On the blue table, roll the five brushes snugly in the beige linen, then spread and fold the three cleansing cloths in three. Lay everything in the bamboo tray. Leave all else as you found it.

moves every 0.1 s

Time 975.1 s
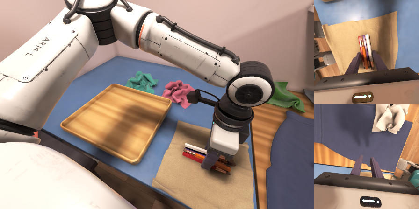C542 R603576284500600500458500409030e622521213 L539599296500600500542500591046e472511323 E532542

L499495500
L499496500
hold
hold
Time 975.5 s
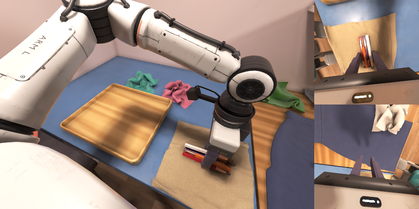C542 R603576284500600500458500409030e622521213 L539597296500600500542500591046e472510323 E532542

hold
L500500500500500500497
hold
L500500500500500500496
hold
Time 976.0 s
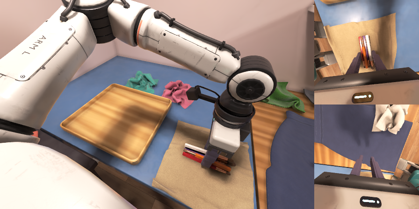C542 R603576284500600500458500409030e622521213 L539597296500600500542500591042e472511323 E532542

L500500500500500500497
hold
L500500500500500500497
hold
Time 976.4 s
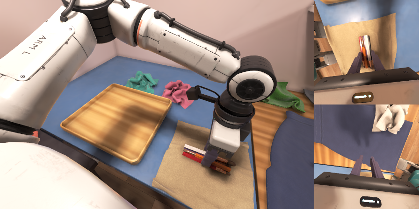C542 R603576284500600500458500409030e622521213 L539597296500600500542500591036e472511323 E532542

L500500500500500500497
hold
L500500500500500500497
hold
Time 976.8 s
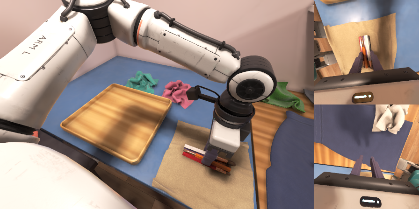C542 R603576284500600500458500409030e622521213 L539597296500600500542500591030e472511323 E532542

L500500500500500500497
hold
hold
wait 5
L500500500500500500507
